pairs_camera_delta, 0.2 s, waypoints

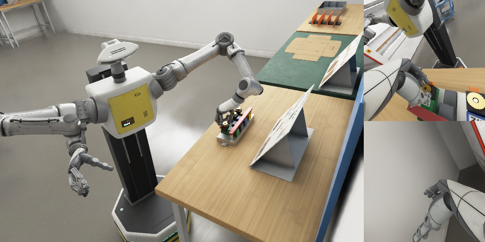R -280 187 893, 87 43 -24, -43 41 -80, 104, tips 9 -10 133, 25 112 135, 7 113 135, -11 113 131. L 229 7 1410, 11 81 58, 99 -16 3, 22, tips 15 -32 134, 26 -69 135, 7 -70 135, -11 -43 71. Base. Camera 935, -11 -81 -57

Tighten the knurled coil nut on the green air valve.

R: position x=+0 y=+1 z=+0 rotation rx=+0.1 ry=+0.0 rz=+0.1 thumb thumb_x=+0 thumb_y=+0 thumb_z=+0 | L: position x=+1 y=+0 z=+0 rotation rx=+0.6 ry=+8.7 rz=+6.0 grip=-19 thumb thumb_x=+2 thumb_y=-24 thumb_z=-9 index index_x=-2 index_y=+11 index_z=-4 middle middle_x=-1 middle_y=+11 middle_z=-6 ring ring_x=+0 ring_y=-1 ring_z=-3 | base forward=+0 left=+0 turn_left=+0.0
